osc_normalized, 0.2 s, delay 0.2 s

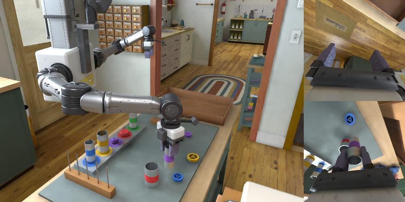R 644 -446 1010, 1 -1 -100, 74 -67 1, 35. L 345 516 1136, 0 0 -100, 0 -100 0, 94. Base. Camera 729 -1152 1513, -19 90 -40, 98 21 0

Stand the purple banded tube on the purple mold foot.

[-0.236, 0.174, 0.023, 0.000, 0.000, 0.000, 0.38, 0.000, 0.000, 0.000, 0.000, 0.000, 0.000, -1.00, 0.000, 0.000, 0.000]
